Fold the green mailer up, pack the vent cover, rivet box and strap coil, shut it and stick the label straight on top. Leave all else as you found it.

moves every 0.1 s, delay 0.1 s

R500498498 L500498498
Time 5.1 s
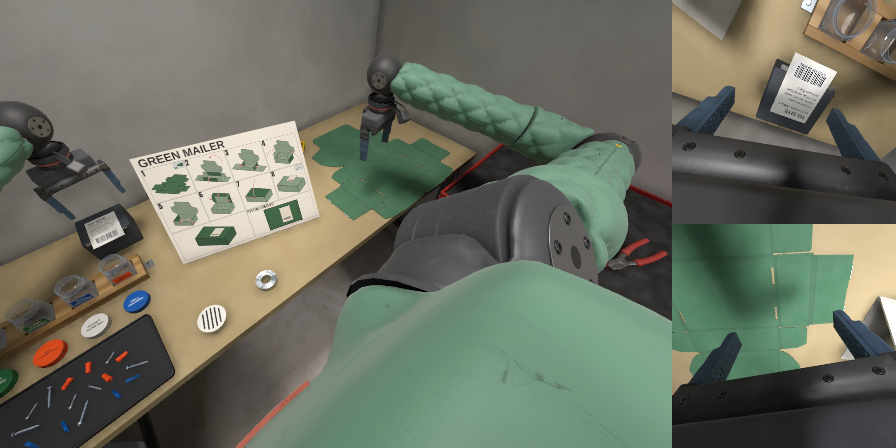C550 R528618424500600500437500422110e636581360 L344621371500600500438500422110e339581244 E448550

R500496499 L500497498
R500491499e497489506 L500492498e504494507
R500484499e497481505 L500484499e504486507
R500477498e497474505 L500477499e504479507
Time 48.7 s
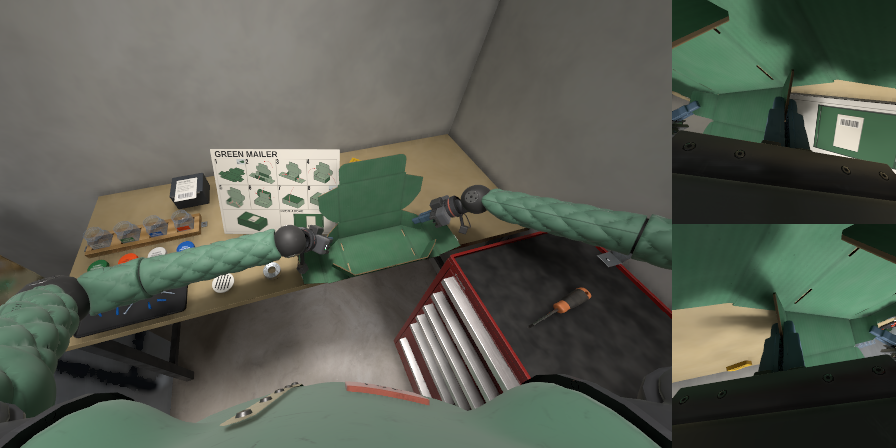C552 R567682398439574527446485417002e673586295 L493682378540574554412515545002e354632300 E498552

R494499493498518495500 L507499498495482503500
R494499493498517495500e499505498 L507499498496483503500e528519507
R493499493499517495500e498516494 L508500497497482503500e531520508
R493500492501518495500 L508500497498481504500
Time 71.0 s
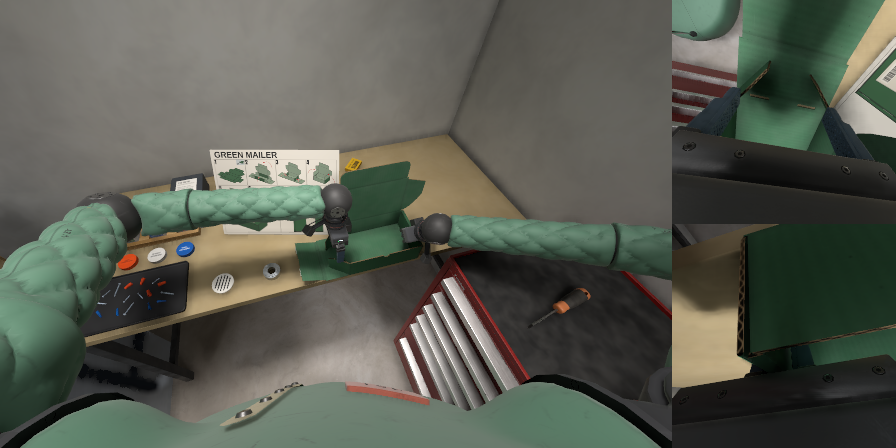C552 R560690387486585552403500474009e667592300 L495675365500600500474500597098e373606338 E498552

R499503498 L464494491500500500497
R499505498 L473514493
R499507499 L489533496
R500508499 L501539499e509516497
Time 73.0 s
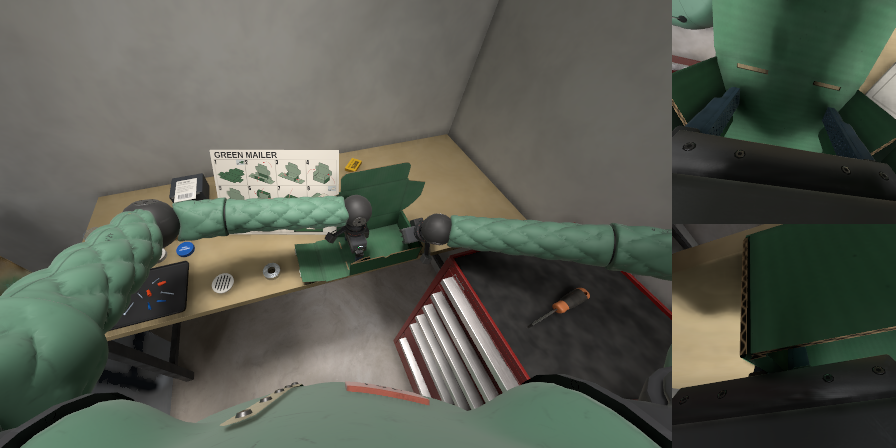C552 R560690388486585552403500474009e667592301 L512692371500600500474500597110e391615341 E498552

hold
L501499499
L502499500500500500490
L502498500500500500490
L500498499500500500490
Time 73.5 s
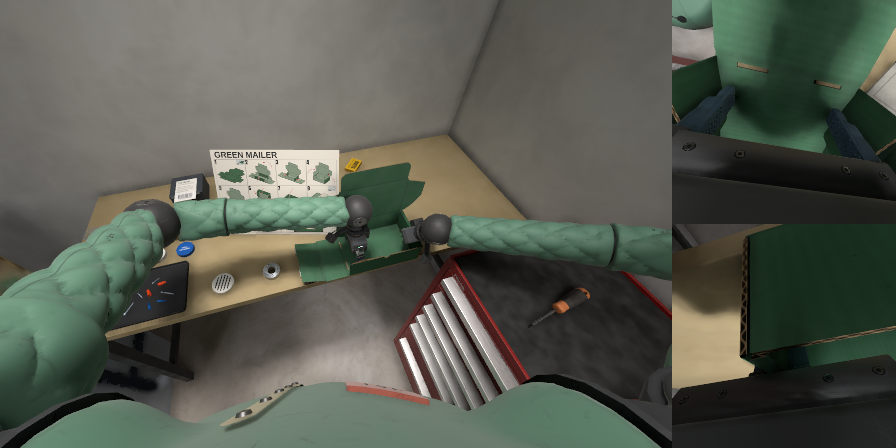C552 R561690388486585552403500474009e667592301 L512692371500600500474500597110e392615342 E498552

L499498499500500500490
L499499499500500500490
L499499499500500499490
L499499499500500499490
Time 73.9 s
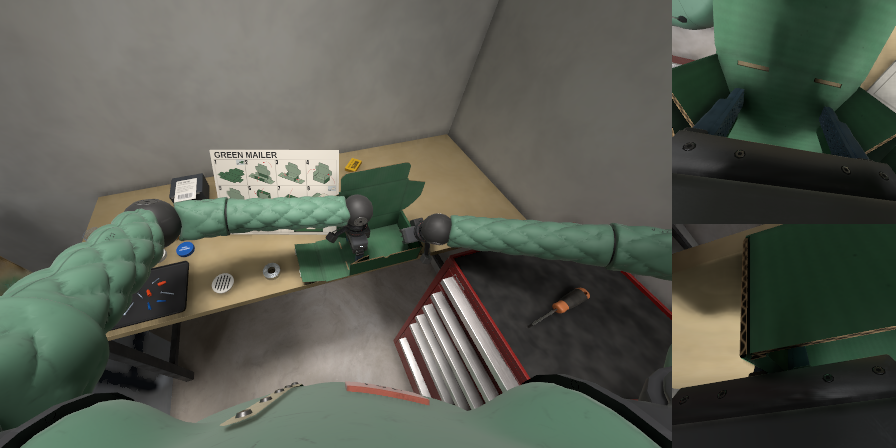C552 R561690388486585551403500474009e667592301 L512691371500600500474500597090e391615342 E498552

L499499499500500500490
L500499499500500500491
hold
hold
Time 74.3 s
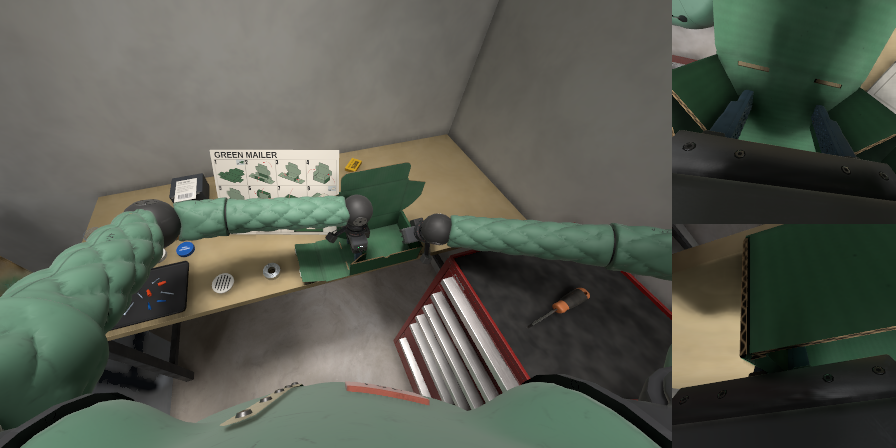C552 R561690388486585551403500474009e667592301 L512691371500600500474500597070e391615342 E498552

hold
hold
hold
hold
hold
hold
hold
hold
hold
hold
hold
hold
hold
hold
hold
hold
hold
R499507499
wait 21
L497499499500500500490
L487498496500500500490
L475496493500500500490
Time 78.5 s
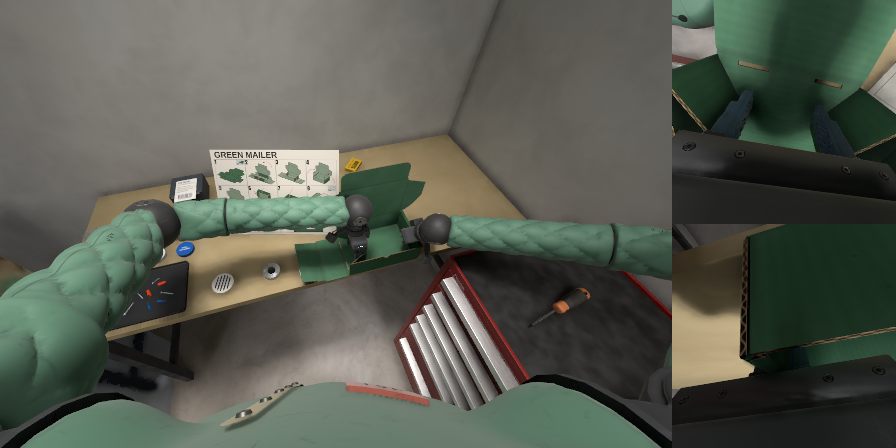C552 R560690388487585551403500474009e667592301 L512691371500600500474500597061e389615341 E498552

L464490490500500500490
L460484488500497500460
L464481489498484497460e464493484
L471480490497471494471
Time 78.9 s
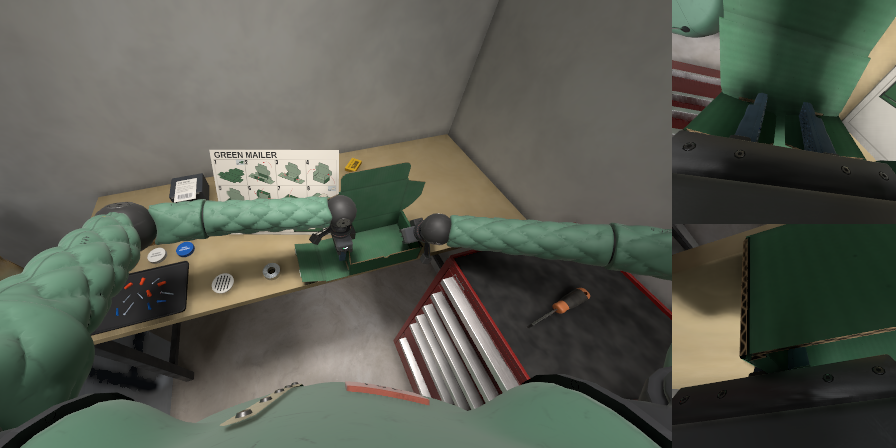C552 R561690388487585551403500474009e667592301 L497687367501600500470500595018e374612335 E498552

L472483491496465493500
L471487490496464493500
L469491490495463493500
L468493490496464493500
